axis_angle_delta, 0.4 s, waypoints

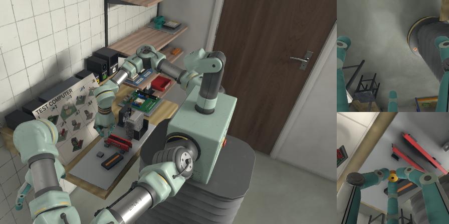R 469 -57 94, 0 1 -100, -99 -14 -1, 13, tips 0 -15 146, 13 7 146, -13 7 146. L 329 428 307, 0 0 -100, 30 -95 0, 142, tips 0 82 147, 71 -41 147, -71 -41 147. Base. Camera -89 765 1011, 24 -76 -60, -92 -38 12

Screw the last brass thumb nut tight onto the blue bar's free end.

right position: 1.3 -11.1 3.3; rotation: -0.01 0.00 1.00 28.7; gripper: 0.0; thumb: 0.0 0.7 -0.3; index: -1.0 -0.5 -0.5; middle: 1.1 -0.6 -0.5
left position: 0.0 -0.1 0.0
base: -0.1 0.0 0.0
